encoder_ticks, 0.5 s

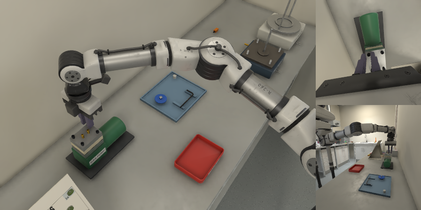R joints 14 104 -99 62 107 -89 138, 858 186 148, -1 -1 -100, -100 3 1, 15. Torso joints 608. Base. Camera 379 533 866, 36 -55 -75, -82 -57 3
2208,3233,918,2757,3262,1033,3623,15,608,0,0,2048

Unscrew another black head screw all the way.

2205,3243,894,2756,3285,1047,3922,15,607,0,0,2048
